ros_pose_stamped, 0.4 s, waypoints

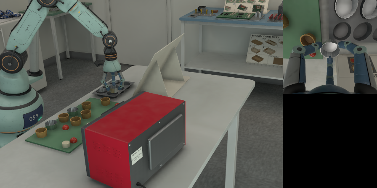R 389 225 827, 0 0 -100, 51 86 0, 49, tips 0 -31 146, 29 17 146, -28 16 146. Base. Camera 1295 -1247 1520, -42 82 -40, 90 43 -5
pose: {position: {x: 0.3886, y: 0.2248, z: 0.8272}, orientation: {x: 0.266, y: 0.964, z: -0.001, w: 0.003}}
gripper: {position: 0.0485}
thumb: {thumb_x: 0.0000, thumb_y: -0.0313, thumb_z: 0.1464}
index: {index_x: 0.0286, index_y: 0.0167, index_z: 0.1464}
middle: {middle_x: -0.0281, middle_y: 0.0163, middle_z: 0.1465}
base: {forward: 0.0000, left: 0.0000, turn_left: 0.000}

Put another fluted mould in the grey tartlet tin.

pose: {position: {x: 0.3630, y: 0.3636, z: 0.8246}, orientation: {x: 0.266, y: 0.964, z: 0.002, w: 0.001}}
gripper: {position: 0.0336}
thumb: {thumb_x: 0.0000, thumb_y: -0.0250, thumb_z: 0.1446}
index: {index_x: 0.0202, index_y: 0.0118, index_z: 0.1442}
middle: {middle_x: -0.0198, middle_y: 0.0117, middle_z: 0.1440}
base: {forward: -0.0001, left: 0.0001, turn_left: 0.000}
